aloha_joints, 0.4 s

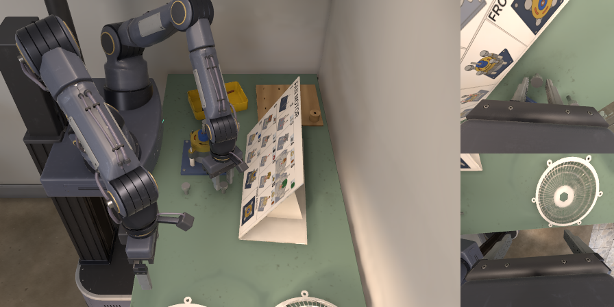R joints 21 1 -37 101 -12 62 -53, 231 -542 256, 0 0 -100, 0 -100 0, 110. L joints -42 70 7 84 -29 45 13, 376 -163 48, 0 0 -100, -83 -55 0, 35. Torso joints 580. Base. Camera 402 -1026 1086, 0 69 -73, 100 0 0
[-0.725, 1.216, 0.115, 1.473, -0.515, 0.779, 0.224, 0.32, 0.360, 0.017, -0.642, 1.759, -0.201, 1.079, -0.931, 1.00, 0.580, 0.000, 0.000, 0.000]

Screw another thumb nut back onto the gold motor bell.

[-0.725, 1.236, 0.108, 1.471, -0.520, 0.759, 0.229, 0.32, 0.360, 0.017, -0.642, 1.760, -0.201, 1.079, -0.931, 1.00, 0.580, 0.000, 0.000, 0.000]
